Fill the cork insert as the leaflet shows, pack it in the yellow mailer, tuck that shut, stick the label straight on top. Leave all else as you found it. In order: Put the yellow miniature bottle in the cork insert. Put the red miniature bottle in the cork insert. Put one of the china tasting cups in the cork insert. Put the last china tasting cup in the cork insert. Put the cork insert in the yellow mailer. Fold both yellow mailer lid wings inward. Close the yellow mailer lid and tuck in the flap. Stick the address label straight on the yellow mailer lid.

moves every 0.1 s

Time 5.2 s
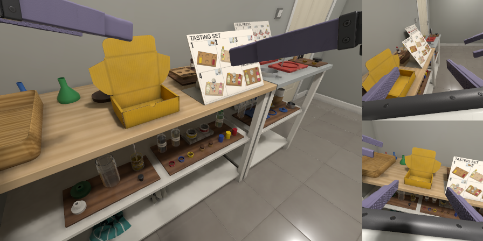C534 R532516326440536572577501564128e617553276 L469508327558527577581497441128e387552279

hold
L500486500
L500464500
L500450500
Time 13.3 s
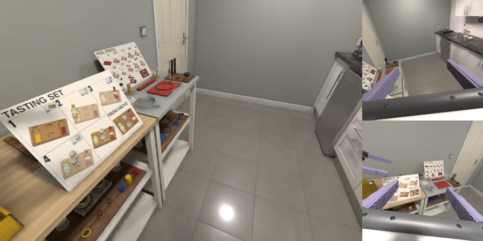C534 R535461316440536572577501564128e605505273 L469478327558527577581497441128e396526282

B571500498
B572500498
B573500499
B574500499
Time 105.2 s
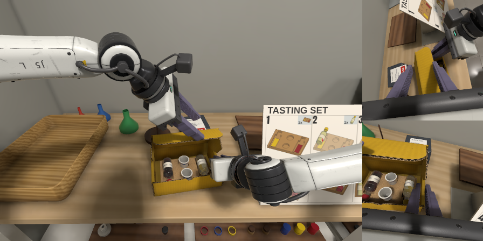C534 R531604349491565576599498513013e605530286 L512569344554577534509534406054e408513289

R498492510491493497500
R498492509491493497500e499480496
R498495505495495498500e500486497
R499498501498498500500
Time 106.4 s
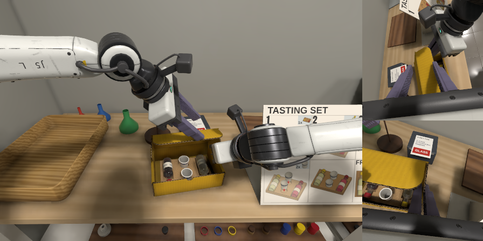C534 R530601352487573567597497523003e605523285 L512569344554577534509534406054e408513289

hold
R500500500500500500497
hold
R500501500501501500500
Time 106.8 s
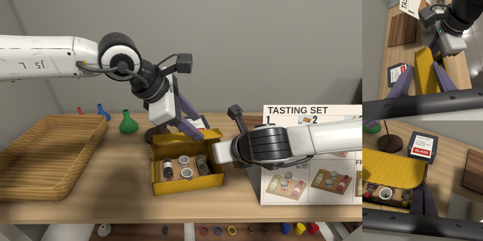C534 R530601352487573567597497523002e605523284 L512569344554577534509534406054e408513289

R500503499504502502504
R499506498507503503500 L499501501500499500500
R497507498508503504500 L498504503500496500500
R496507497508502505500 L496505506501492500500
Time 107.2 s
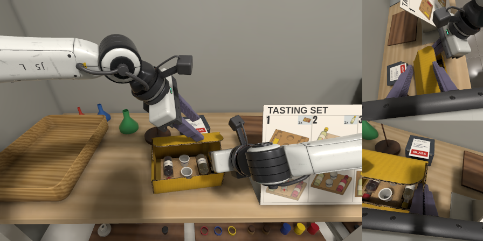C534 R530603352488565575598498518002e605528286 L511570344553577536513534407054e408513288

R497504497505501504500 L497503505501494500500
L500501501
hold
R500500500
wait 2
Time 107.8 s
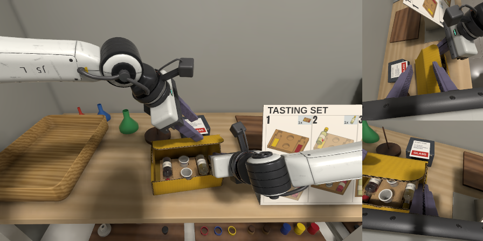C534 R530604351487563576599500517002e606531286 L511571345551577538517534408054e409512288

L499507497
L499514495500501500500
L499519497
L499520500499501500500
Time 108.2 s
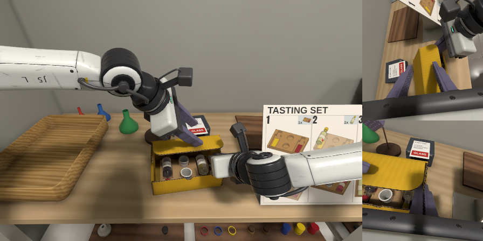C534 R530604351487563577599500517002e606531286 L511575344552577538516535408054e408514289

L498518503e502505503
L498516506
L497514508
L497512509
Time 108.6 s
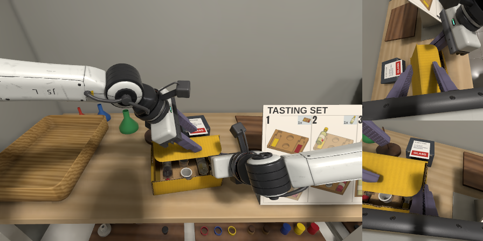C534 R530604351487563577599500517002e606531286 L511581345553577536516533407054e408517290

L498503502
L500493495
L500492495
hold
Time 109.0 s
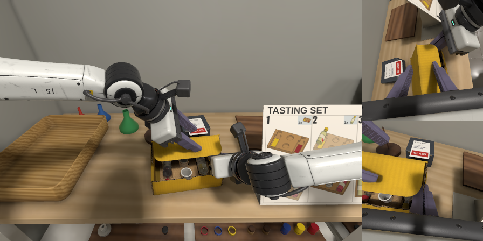C534 R530604351487563577599500517002e606531286 L511580345553577537516534407054e408516290

hold
L499501500
R500500500499500501514
hold
hold
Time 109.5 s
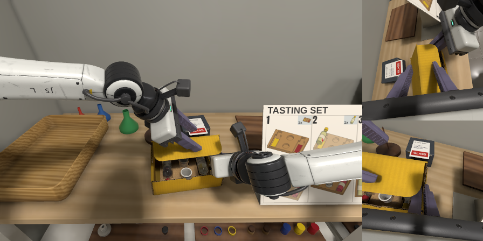C534 R530604351487563577599500517016e606531286 L511580344553577537516534407054e408516289

hold
R500500498
R501498487e503497497
R504497477e507497494
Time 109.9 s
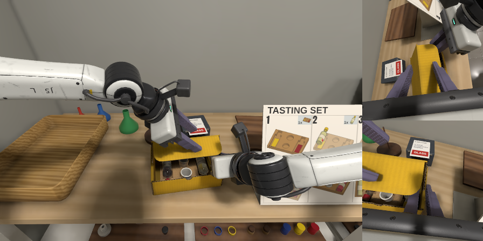C534 R530603349486563576599501517016e607530285 L511580344553577536516533407054e408516289

R514497482e514499488
R520499494500499500500e520500483
R514501508500492500500
R503502516501485500500
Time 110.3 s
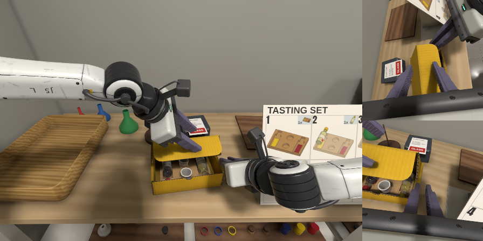C534 R536603345483563576598501522016e615530279 L511580344552577536516533407054e408516289

R497502519501482501500e516508484
R496504517501483501500e512512488
R498507512501489500500e508514493
R499510505501496500500
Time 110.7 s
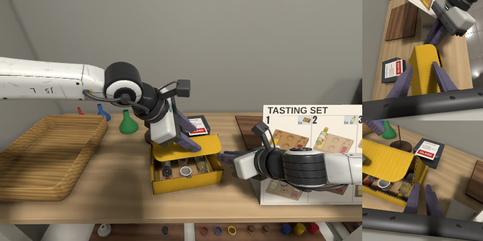C534 R535605352466562570590501543016e620534273 L511580345552577537516534407054e408516289

R499508501
hold
R500504500
hold
hold
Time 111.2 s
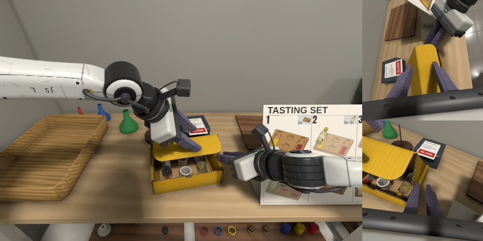C534 R535606353465561571590501544016e620536273 L511580345552577537515534407054e408516290

L500502502500498500500
L499505504500496500500
L499510504500496500500
L499514504
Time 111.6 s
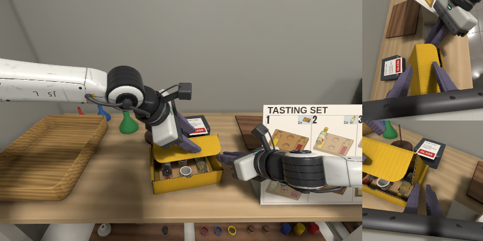C534 R535606353465561571590501544016e620536273 L510583345551577539520533408054e409515290

L500516502
L500517501
L500519501
L500519503
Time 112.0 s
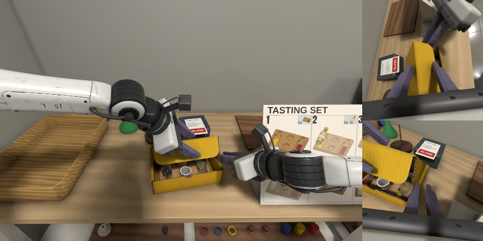C534 R535606353465561571590501544016e620536274 L511588346551576539520534408055e409518291

L499519503
L499524503499500501500
L499525502499500501497e504507504
L499519502
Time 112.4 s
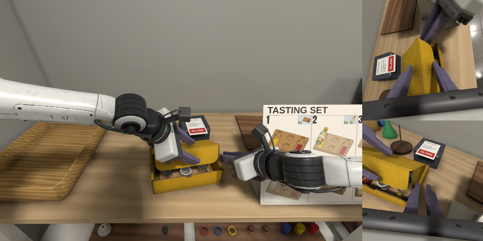C534 R535606353465561571590501544016e620537274 L510595346551576540519535408053e410521292

L499517501
L500516499
L500514497
L500513496
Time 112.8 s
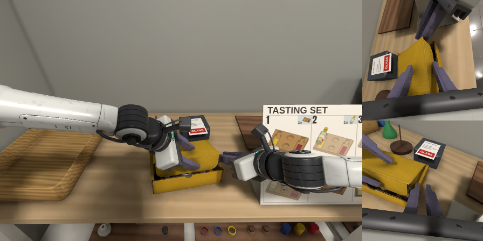C534 R535606353465561571590501544016e620537274 L511600345551576540519535408053e410523293

L500509497
hold
hold
L501505490499500500506
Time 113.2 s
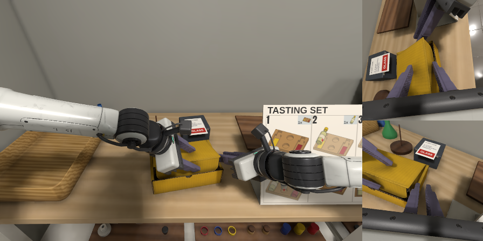C534 R535606353465561571590501544016e620536273 L511601344551576540519535408053e410523293

L503508482
L502513485
L502517494
L500518499
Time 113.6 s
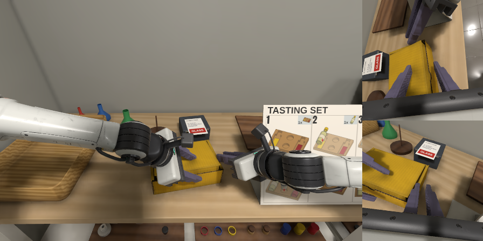C534 R535606353465561571590501544016e620536273 L512606339551577540519535408059e410526294

L500515500e502505502
L500512501
L500509501
L500506501
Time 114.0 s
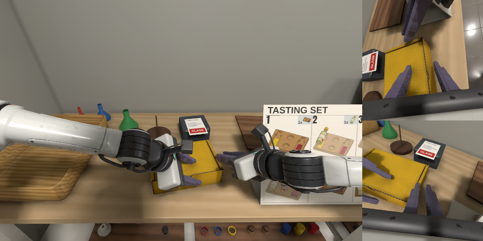C534 R535606353465561571590501544016e621536273 L512609339551576540519535408059e411528295

R501502499 L500502501
R505493498 L500491501
R510482497 L500478501
R512474496 L501468499
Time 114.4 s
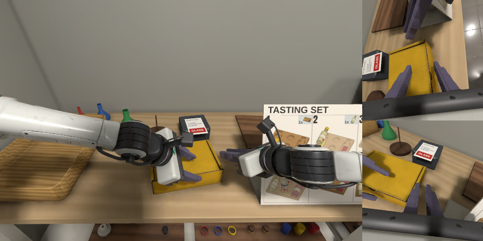C534 R537600352465561571590501544016e622534271 L512603339551577539520534408059e410526293

R511476496e508483486 L500469499
R507486498 L500482500
R503495500 L500494500
hold
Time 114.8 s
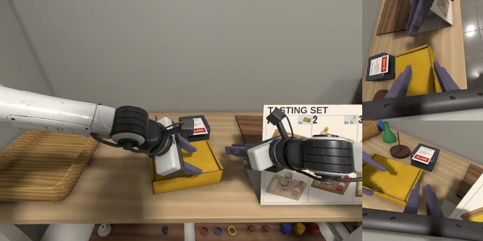C534 R540595351465562571590501544016e625530267 L512597339551577539519534408059e409521292

hold
L497500522500500500497
L494500544e506504504
L492501551
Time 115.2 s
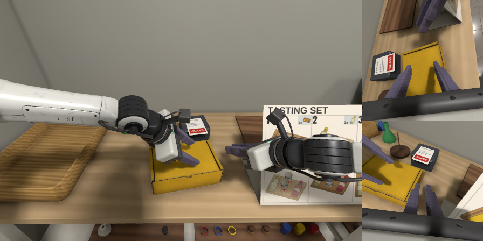C534 R540595351465562571590501544016e625530267 L510597351551577539519534408056e411522293

L492501549
L491503545501500500497
L491505542
L490508540500500500497
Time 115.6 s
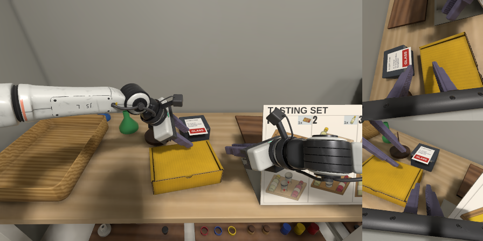C534 R540595351465562571590501544016e624530267 L506598368551577539519534408053e415530296

L492510537
L495516525501500500497
L498521512
L499524505501499500497
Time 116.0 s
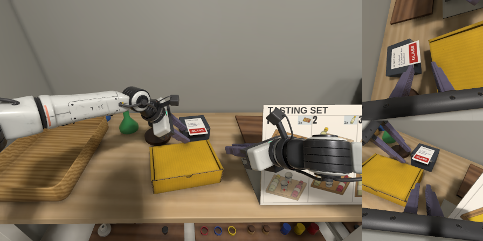C534 R540595351465562571590501544016e625530267 L504604379552576538519533408044e420538299

L499528501
L499530496500501502497
L500531490500503503500
L501530486499504504497
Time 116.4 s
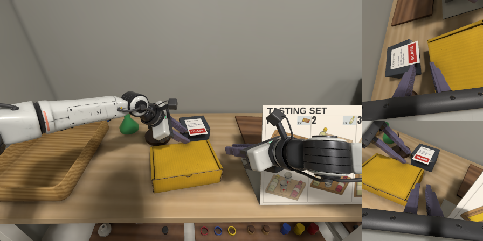C534 R540595351465561571590501544016e625530268 L505605378554574539518535408034e418540299

L501530480498504504500
L501530477497504504497
L502530472496506505500
L501529473496506505497e498501499
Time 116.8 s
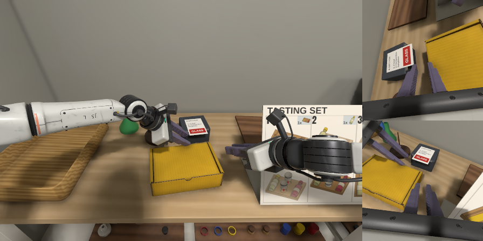C534 R540595351465561571590501544016e625530267 L506605373556573538514537408022e415540298

L501529474496505505500
L499528480495503504497
L499528485495503504500
L498527489495502505497
